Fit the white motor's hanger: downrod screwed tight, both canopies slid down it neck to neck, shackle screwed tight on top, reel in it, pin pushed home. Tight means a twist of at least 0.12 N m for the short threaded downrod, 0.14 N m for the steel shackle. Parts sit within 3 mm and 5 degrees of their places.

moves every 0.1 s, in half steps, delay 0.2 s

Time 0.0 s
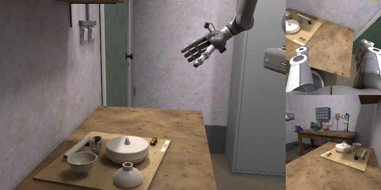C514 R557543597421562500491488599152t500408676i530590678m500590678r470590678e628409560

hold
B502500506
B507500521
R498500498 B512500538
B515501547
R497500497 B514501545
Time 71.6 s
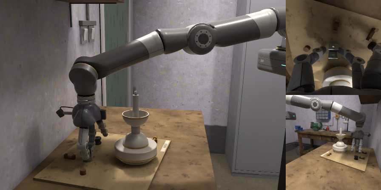C514 R452611487500600503510497599031t500467676i530625657m500522679r470625657e545516505

Rt500503497i500496503m500486494r500493506
Rt500504497i500496504m500486495r500495505
Rt500503500i500501500m500498500r500500499
Rt500501501i500503497m500505502r500504496
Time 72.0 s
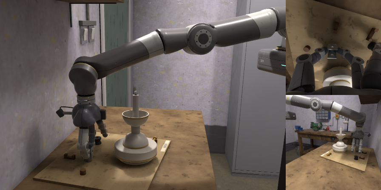C514 R452611487500600503510497599023t500472676i530622659m500518677r470621660e545515505

Rt500499501m500506501
Rt500498500m500506500
Rt500496500m500506500
Rt500493500i500505496m500508500
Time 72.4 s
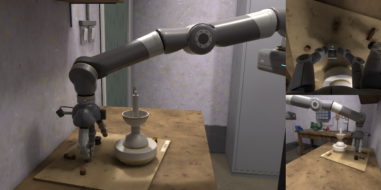C514 R452611487500600503510497599028t500472676i530621660m500522678r470624657e545515505

Rt500496500
Rt500499500
Rm500501500
R500506500
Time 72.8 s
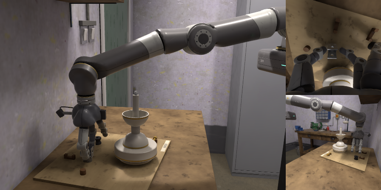C514 R452611487500600503510497599041t500466676i530622659m500530678r470624657e545515505

R500512500e502512500
R500514500
R500504500
hold
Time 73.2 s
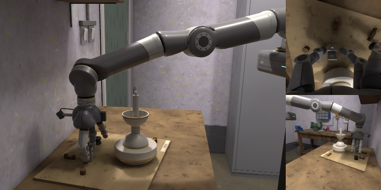C514 R452613487500600503510497599041t500467676i530623658m500531678r470624657e546518505

hold
hold
hold
R498500498500498502500t500508500m500492500
R497500495501498504500t500503499m500497499
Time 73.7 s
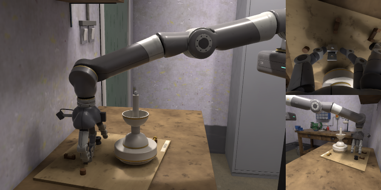C514 R452613487500600503510497599041t500467676i530623658m500531678r470624657e546519505

Rt500508498i500499500m500489497r500498502
R498498498t500506500i500501498m500494500r500501500
Rm500497501
Rt500501500m500499500
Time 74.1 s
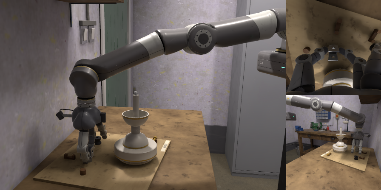C514 R452613486499600504510497599030t500472676i530622659m500525677r470624657e545515505

Rt500506497i500503498m500489495r500496504
Rt500511495i500499501m500480492r500493506
Rt500513494i500495504m500479491r500492506
Rt500514495i500491507m500478492r500492506
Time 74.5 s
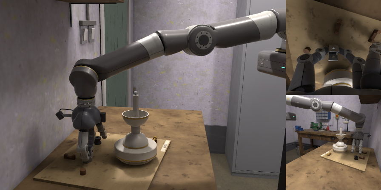C514 R452613486499600504510497599024t500475676i530620662m500522678r470624657e545516505

Ri500492506r500492506
Ri500494504r500492505
Ri500495503r500492505
R500494500i500495503r500492505
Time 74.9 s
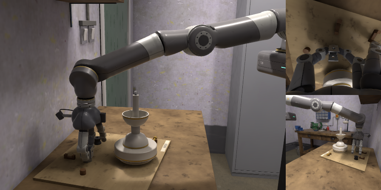C514 R452613486499600504510497599022t500476675i530613667m500521677r470614665e545517505

R502484500i500494504r500492505
R502468500500498500500i500494503r500492505
R504452499502494500500r500493504
R515438493502482500500
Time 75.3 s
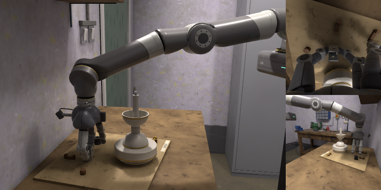C514 R452612486499600504510496599022t500476675i530606671m500521677r470604672e545513505

R528430488504468499500i500496502r500498501
R538426486506456501500i500495502r500499500
R544428485506450501500
R548426484507448503500i500496502r500499500
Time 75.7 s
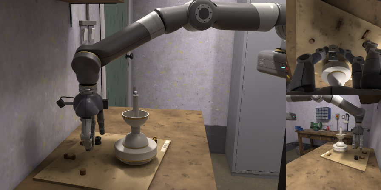C514 R455599485498600505496495600022t500476675i530601674m500521677r470598676e545492505

R552424485505444505500r500498501e537384513
R558418486506442507500e545384521
R563412489506440507500
R564408493503440505500
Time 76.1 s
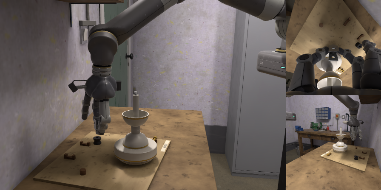C514 R465583481491599508456489589022t500476675i530596676m500521677r470596676e552465506

R564406503502442502500
R560410522501446494500
R555420537499450488500
R548446543499460484500
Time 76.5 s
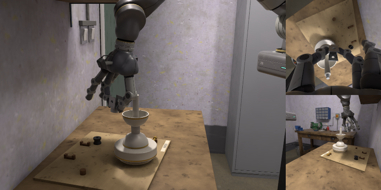C514 R479563480482598504422483560022t500476675i530595677m500521677r470595677e565440513

R542472542500470482500
R530490535501480484500
R519498523499490488500
R509500512
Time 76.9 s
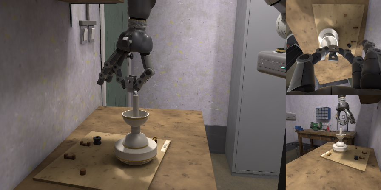C514 R490550488490600500406491531022t500476675i530595677m500521677r470595677e574430524

R503500503
R500500500502500498500
hold
hold
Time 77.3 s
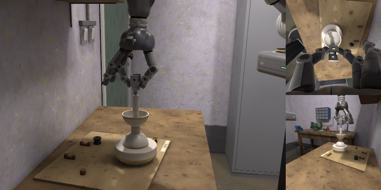C514 R493550491495600499404496527022t500476675i530595677m500521677r470595677e574430526

R500500502
hold
R500504500500498502500
R500508500
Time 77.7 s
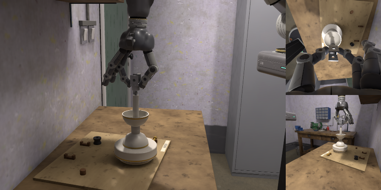C514 R493550492496600500404496527022t500476675i530595677m500521677r470595677e573430526

R500508500
R500508500498500502500
R500508500
R502506502
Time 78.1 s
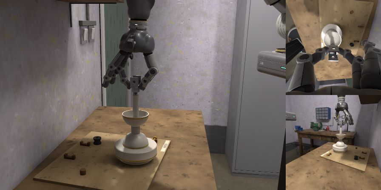C514 R493552491495600500403495526022t500476675i530595677m500521677r470595677e573431526

R500506502
R500504500
hold
hold
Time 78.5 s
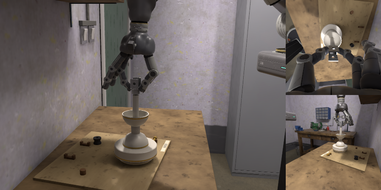C514 R493553492494600500404495526022t500475675i530595677m500521677r470595677e573431526

R500500500502518500500
R500500500502542498500
R500500498500568498500e498502482
R498500500500590498500
R498500500500600498500t500513496m500478491
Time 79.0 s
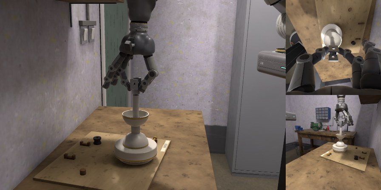C514 R493553492495600501409495540022t500475675i530595677m500521677r470595677e573431524

R500500498500604498500
R500500500500604500500
R500500500500604500500
R500500500500602500500e499504476
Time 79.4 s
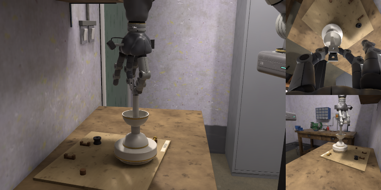C514 R493553492499600503460497592022t500475675i530595677m500521677r470595677e573431517

R498502500500602500500
R498500500500602500500
R500500500500602500500
R500502500500602500500
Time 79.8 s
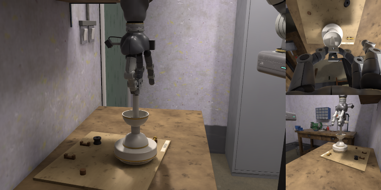C514 R493553492501600503538497592022t500475675i530595677m500521677r470595677e573432511

R498500500500598500500e502504479
R498500500502576500500
R500500500500550500500
R500500498500526500500
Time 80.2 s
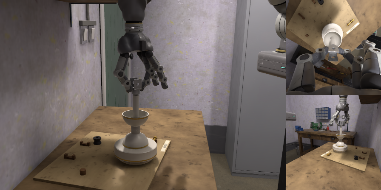C514 R493553492503600501592497539022t500475675i530595677m500521677r470595677e574433506

R498500500
hold
hold
Rt500510497m500483493
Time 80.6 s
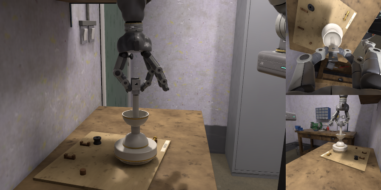C514 R493553492504600500599496515022t500475675i530595677m500521677r470595677e574433504

Rt500503499m500494498
Rt500499500m500501500
R500502500500496500500t500498500m500502500
R500502500500478500500t500496500m500502500
R500500500500456500500t500495500m500503500
R500500502500428500500t500490500i500515492m500511500r500514492
R500500502500404500500i500522487r500522487e496494529
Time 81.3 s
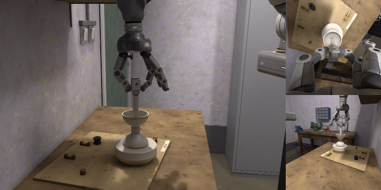C514 R493553491504600501597496523028t500473675i530595677m500524678r470595677e574433504

R502500502500394500500i500522486r500523485
R500500502500392500500i500514490r500515489
R500500498500390500500i500509493r500509493
R500500498500390500500i500505495r500505496
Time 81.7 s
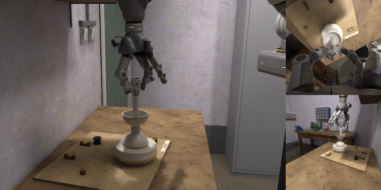C514 R493553492502600503562496579046t500464675i530615665m500534678r470615665e573432509

R500500500500392500500i500503497r500503498
R500498502498392500500i500504496e496498540
R500498500498394500500i500503497r500501499
R498500502500396500500i500503497
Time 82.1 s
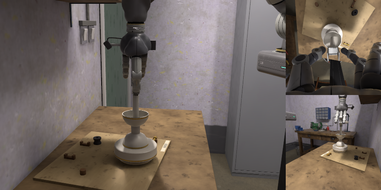C514 R493553492499600504482496598048t500464675i530621661m500535678r470624658e573431515

R500500500500398500500
R500500498500398500500i500503497
R500500500500396500500i500503497e492508539
R500500500500398500500i500503497
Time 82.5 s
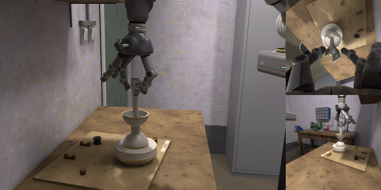C514 R493553492496600502416496554048t500463675i530620662m500535678r470624657e572431523

R500500500500398500500i500503497
R500500500500400500500i500503497
R500500500500402500500
R500500500500402500500
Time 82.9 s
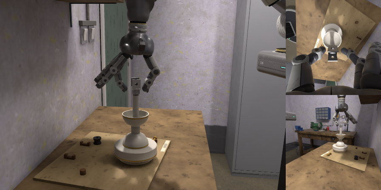C514 R493553491496600499403496477048t500463675i530617663m500535678r470625657e571433531

R500500500502402500500e487520533
R500500498502402500500i500506495
R502500500500400498500
R502500500500402498500e488522529
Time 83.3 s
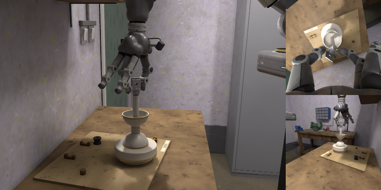C514 R493553491497600497446496416048t500463675i530616665m500535678r470625657e569436538

R500502500500402500500i500505496
R500500500500402500500i500505496e487522525
R500500500500406500500i500505496
R500500500500406500500i500504496
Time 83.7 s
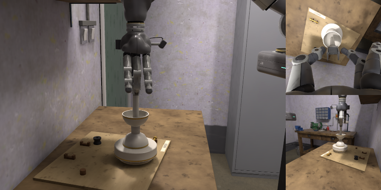C514 R493553491501600496520496402048t500463675i530619662m500535678r470625657e566441544

R502500500500402500500e488526523
R502502500500400500500i500503497e479550547
R498502502500400500500e476568558
R498500502500408500500i500505496e479562545
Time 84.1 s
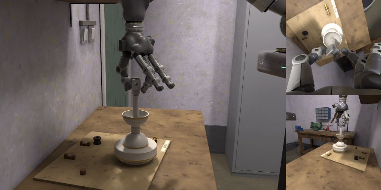C514 R493553491503600498582496442048t500463675i530622660m500535678r470625657e563446549

R500500500500430500500e488536521
R502500498500454500500i500502498
R502500498500478500500
hold
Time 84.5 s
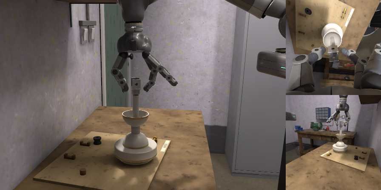C514 R493553492504600500600496506048t500463675i530625657m500535678r470625657e559457558

hold
hold
Rt500506500m500494500
Rt500511500m500489500
Rt500511500m500489500
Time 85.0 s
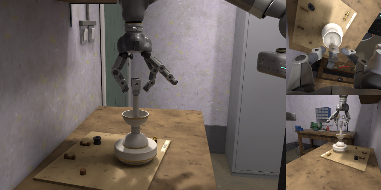C514 R493553491504600500599496516048t500463675i530625657m500535678r470625657e559457558

Rt500511500m500489500
Rt500502500i500499501m500497500r500499500
Rt500505498i500495504m500491497r500497503
Rt500511496i500493506m500483493r500493506
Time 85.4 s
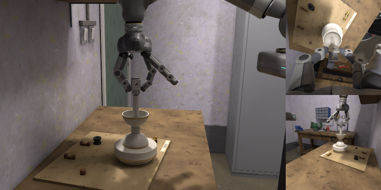C514 R493553491504600500599496516026t500474676i530625657m500523678r470625657e559457558

R500500500500504500500t500514495i500493506m500479492r500492506
R500500500500520500500i500492506r500490508
R500498500500542500500t500515495i500492506m500479492r500494505
R502500500502570500500i500492506r500497502e510468479
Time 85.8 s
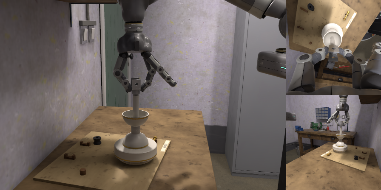C514 R493553491504600500599496515023t500475675i530619662m500521677r470617664e559457558

R502500500502592500500i500492505r500498501e521438455
R502500498500602500500t500514495i500492505r500498501e528426437
R502500498500606500500i500494504r500496502e531430426
R500500498500606500500i500493504r500495503e532436418
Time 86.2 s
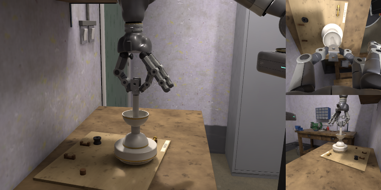C514 R493553491504600499594496465022t500476675i530609669m500521677r470609670e561450553

R500498498500602500500i500496502r500495503e528452431
R500498498500600502500r500495503
R500498498500600500500i500498501
R500498498498600500500
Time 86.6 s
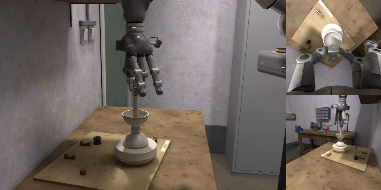C514 R493553491502600497539496408022t500476675i530601674m500521677r470604672e567437536

R498498498500600500500
R500498498500600500500
R498500498500602502500
R498498498500602502500
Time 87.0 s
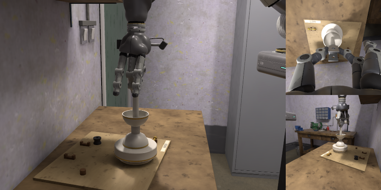C514 R493553491499600497463496407022t500476675i530599675m500521677r470601674e570434530

R500498498500602500500
R498500500500602500500
R498498500500602500500
R498498500500602500500
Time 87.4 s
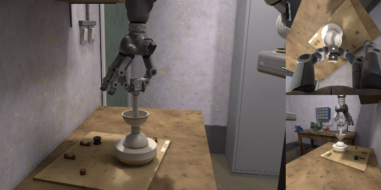C514 R493554491497600499408496461022t500475675i530599675m500521677r470601674e573431522

R498500500500604500500
R498500500500604502500
R498498500500606502500
R500498500500608500500e502504469
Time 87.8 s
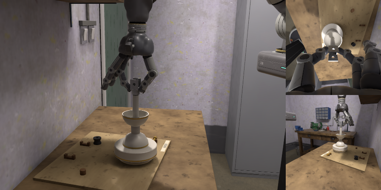C514 R493554492497600501408497539022t500475675i530599675m500521677r470601674e574431514

R500500500500608500500
R498500500500608500500
R500498500502608500500
R500498500502608500500
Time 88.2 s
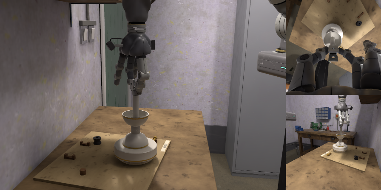C514 R493554492499600503466497594022t500476675i530599675m500521677r470601674e575431507

R500500500500608500500
R500500502500608500500
R500498500500608500500e501508475
R500498500500598500500
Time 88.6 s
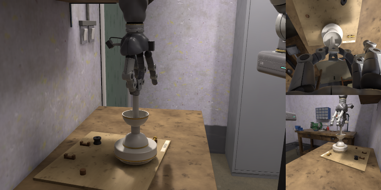C514 R493554492502600503548497588022t500476675i530599675m500521677r470601674e576433499

R500500502500568500500
R500498500500540500500
R500498500502528500500
R500498500500522500500
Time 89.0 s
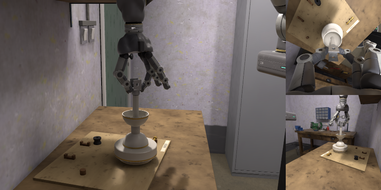C514 R493554491503600501593497536022t500476675i530599675m500521677r470601674e576435494

R502498500500516500500
R502498500500512500500
hold
hold
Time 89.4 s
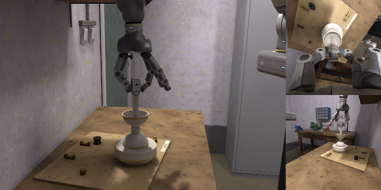C514 R493554491504600500598496518022t500476675i530599675m500521677r470601674e577435492

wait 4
Rt500510497i500499500m500486495
R502496500500502500500t500502499i500499500m500497499
Rt500499500i500501500m500501500
R500498500500496500500t500498500i500501500m500502500
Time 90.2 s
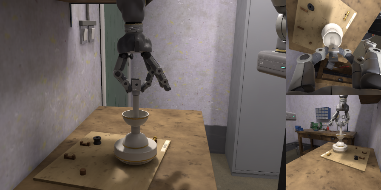C514 R493554491504600500599496516022t500476675i530598675m500521677r470601674e577436492

R500498500500478500500t500497500m500503500
R500500502500456500500t500495500i500503498m500506500r500503498
R500500502500428500500t500489500i500513492m500511500r500513492
R500500502500404500500t500492500i500515491r500518488
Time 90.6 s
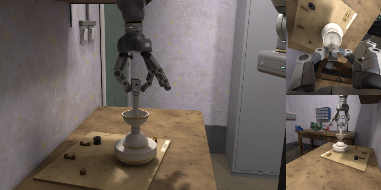C514 R493553491504600501597496522028t500473676i530599675m500524678r470601674e577435492

R500500502500394500500i500515490r500517488
R500500500500392500500t500498500i500511491r500509493
R500500500500392500500i500509492r500506494
R498498500500390500500t500499500i500509492r500504496e498488539
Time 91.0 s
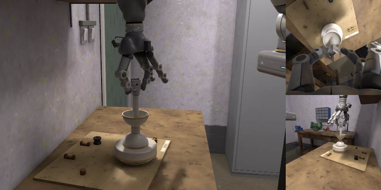C514 R493553492502600503562496579047t500464676i530615665m500534678r470618663e576433497

R500498500498392500500i500509492r500505496
R500500500498392500500i500508493
R500500500500392500500i500505496
R498500500500392500500r500501499
